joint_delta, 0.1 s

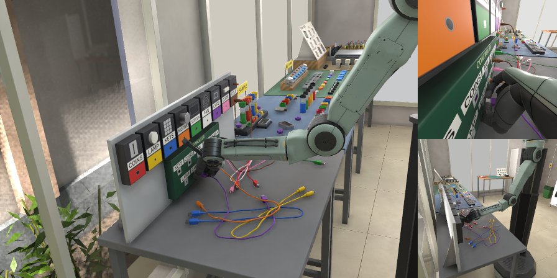R joints 37 22 63 -48 -66 126, 514 -506 894, 40 -43 -81, -73 -68 0, 0, tips 21 41 128, 28 65 129, 8 54 76, -14 52 68. Torso joints 781. Base. Camera 831 767 1550, -26 -89 -36, -95 31 -8

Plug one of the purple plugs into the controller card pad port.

R500512483498508503500t503515493i500487493m500500500r500500500 B500500500
